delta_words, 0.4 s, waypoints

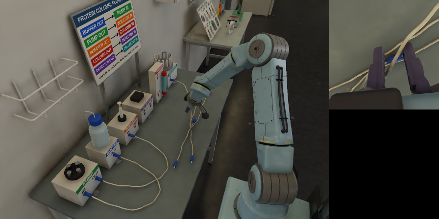R 104 748 889, -24 92 31, 66 -8 74, 23. Base. Camera 821, -1 64 77, 100 2 0

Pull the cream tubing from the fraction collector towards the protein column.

R left 10 down 16 near 9 tipaway 2 ccw 11 B500500500
